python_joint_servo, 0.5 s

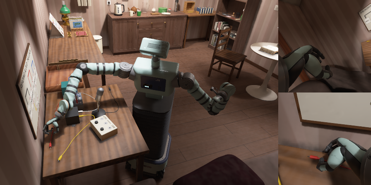R joints 96 84 -112 79 56 -30 146, 664 -525 57, 57 28 -77, 39 -92 -5, 15, tips 14 20 90, 15 58 91, 5 36 62. L joints 11 45 63 132 127 -99 37, 379 381 264, 47 -46 -76, -79 17 -59, 15, tips 14 -20 91, 14 -59 92, 5 -37 62. Torso joints 153. Base. Camera 1414 208 998, -81 -20 -55, -26 96 4
right.servo_j([1.674, 1.467, -1.959, 1.371, 0.977, -0.525, 2.552])
right.gripper.move(0.015)
right.move_thumb(0.014, 0.020, 0.090)
right.move_index(0.015, 0.058, 0.091)
right.move_middle(0.005, 0.036, 0.062)
left.servo_j([0.185, 0.787, 1.099, 2.310, 2.216, -1.736, 0.651])
left.gripper.move(0.015)
left.move_thumb(0.014, -0.020, 0.091)
left.move_index(0.014, -0.059, 0.092)
left.move_middle(0.005, -0.037, 0.062)
torso.move(0.153)
base.move(0.000, 0.000, 0.000)

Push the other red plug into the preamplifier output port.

right.servo_j([1.645, 1.451, -1.947, 1.350, 0.947, -0.515, 2.576])
left.move_thumb(0.013, -0.019, 0.091)
